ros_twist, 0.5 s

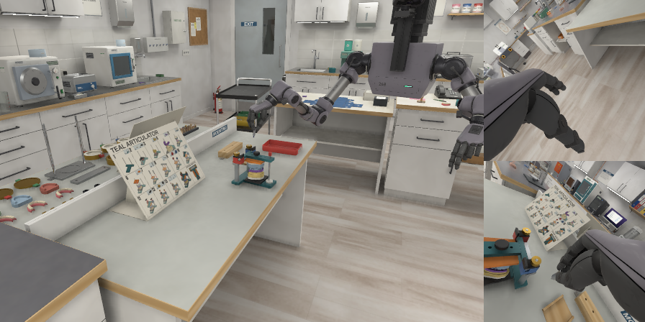R 615 -464 223, 18 -8 -98, 80 -56 19, 2, tips 15 36 124, 21 54 125, 5 53 125, -12 43 55, -28 40 51. L 469 360 214, 0 0 -100, -98 17 0, 96, tips 15 10 124, 26 -103 125, 5 -104 125, -11 -40 66, -27 -37 59. Base. Camera 1819 441 650, -72 -59 -37, -63 77 0

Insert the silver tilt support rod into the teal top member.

right_twist: {linear: {x: 0.149, y: 0.224, z: -0.015}, angular: {x: -0.12, y: -0.10, z: 0.96}}
right_gripper: {position: 0.000}
right_thumb: {thumb_x: 0.002, thumb_y: 0.004, thumb_z: -0.002}
right_index: {index_x: -0.002, index_y: -0.003, index_z: -0.001}
right_middle: {middle_x: 0.000, middle_y: 0.000, middle_z: 0.000}
right_ring: {ring_x: 0.000, ring_y: 0.000, ring_z: 0.000}
right_little: {little_x: 0.000, little_y: 0.000, little_z: 0.000}
left_twist: {linear: {x: 0.000, y: 0.000, z: 0.000}, angular: {x: 0.00, y: 0.00, z: 0.00}}
left_gripper: {position: 0.096}
left_thumb: {thumb_x: 0.000, thumb_y: 0.000, thumb_z: 0.000}
left_index: {index_x: 0.000, index_y: 0.000, index_z: 0.000}
left_middle: {middle_x: 0.000, middle_y: 0.000, middle_z: 0.000}
left_ring: {ring_x: 0.000, ring_y: 0.000, ring_z: 0.000}
left_little: {little_x: 0.000, little_y: 0.000, little_z: 0.000}
cmd_vel: {linear: {x: 0.000, y: 0.000}, angular: {z: 0.000}}
